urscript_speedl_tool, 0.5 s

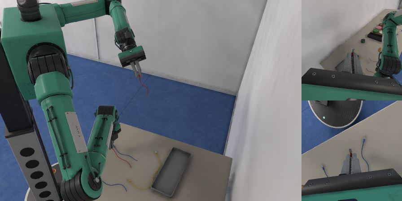R -162 924 796, 1 100 0, 63 -1 77, 4. L -30 573 886, 34 42 -84, -93 29 -23, 4. Camera 988, 2 63 78, 100 -3 0

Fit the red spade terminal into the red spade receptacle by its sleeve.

speedl(in_tool([-0.082, 0.107, -0.166, -0.16, 0.20, -0.44]), a=5) # right
rq_move(255) # right
speedl(in_tool([-0.003, -0.003, -0.005, 0.05, 0.28, -0.34]), a=5) # left
rq_move(254) # left
